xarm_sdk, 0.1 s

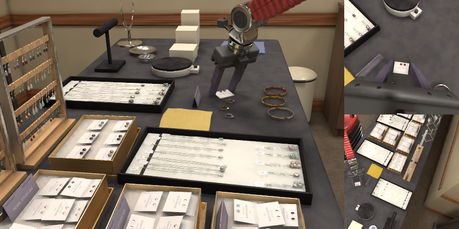R 627 585 776, 35 25 -90, 59 -81 0, 62. Camera -457 549 1210, 89 16 -43, 17 -99 -3
arm.set_servo_cartesian([627.1, 584.5, 776.0, -180.0, -25.4, 35.9])
arm.set_gripper_position(409)

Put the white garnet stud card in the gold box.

arm.set_servo_cartesian([627.6, 584.6, 776.7, -180.0, -25.2, 35.9])
arm.set_gripper_position(323)
